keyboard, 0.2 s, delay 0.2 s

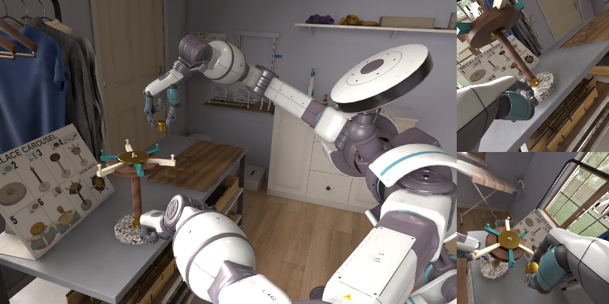R -205 317 1033, -2 100 0, -94 -2 -33, 13, tips 23 36 153, 23 82 154, 9 56 79. L -193 631 798, -17 98 13, 76 21 -61, 0, tips 45 -96 117, 40 -136 150, 8 -50 80. Base. Camera 1469, 1 37 93, 100 -4 0

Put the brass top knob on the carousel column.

R> a19 f1 s41 q4 x13
